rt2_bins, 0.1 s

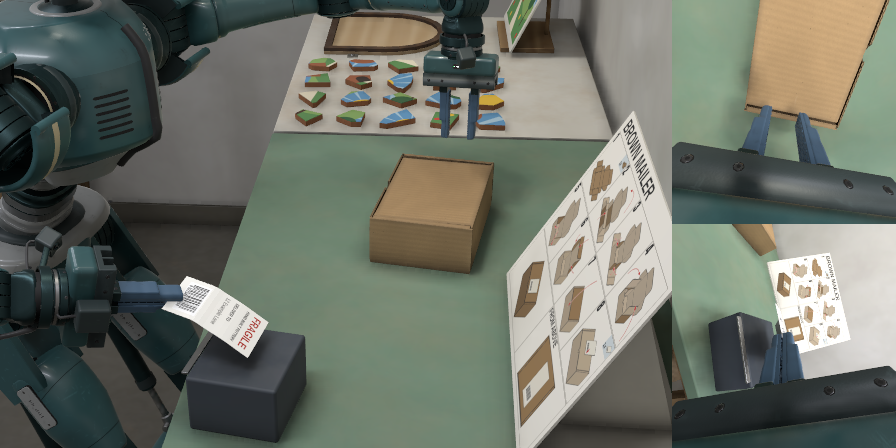R 372 -359 149, 74 63 -22, 26 3 97, 0. L 553 258 135, 4 -14 -99, -100 -10 -2, 30. Base. Camera 931 -1291 814, -31 82 -47, 94 35 -1

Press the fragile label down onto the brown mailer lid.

0 128 128 128 128 128 128 254 128 128 128 128 128 128 186 128 128 128
